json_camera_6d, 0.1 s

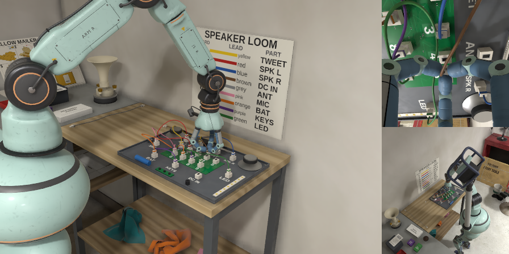R 58 82 1247, -2 92 39, 98 -6 21, 7, tips 0 -13 132, 9 6 132, -9 5 131. Base. Camera 603, 2 -92 -39
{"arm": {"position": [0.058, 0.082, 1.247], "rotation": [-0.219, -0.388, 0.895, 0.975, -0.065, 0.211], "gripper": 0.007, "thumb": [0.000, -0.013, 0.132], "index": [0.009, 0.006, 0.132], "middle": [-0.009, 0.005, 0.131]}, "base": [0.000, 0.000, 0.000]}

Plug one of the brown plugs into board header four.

{"arm": {"position": [0.058, 0.083, 1.248], "rotation": [-0.297, -0.440, 0.848, 0.952, -0.071, 0.297], "gripper": 0.000, "thumb": [0.000, -0.009, 0.130], "index": [0.005, 0.003, 0.129], "middle": [-0.006, 0.004, 0.129]}, "base": [0.000, 0.000, 0.000]}
